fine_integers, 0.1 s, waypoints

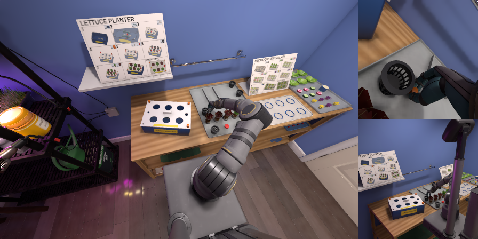R 559 -246 771, -1 0 -100, 100 -6 -1, 11, tips 13 27 105, 20 49 105, 6 51 106. Base. Head -13 55. Camera 10 141 1517, 56 -13 -82, -23 -97 0
55893,-24590,77101,-22824,-21524,46,1085,1277,2661,10466,2029,4925,10539,577,5088,10565,0,0,0,-2312,9560

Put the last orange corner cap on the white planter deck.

55889,-24602,78663,-22788,-21487,-64,0,1364,3746,10119,1903,4324,10345,537,4460,10332,-7,89,0,-2308,9558
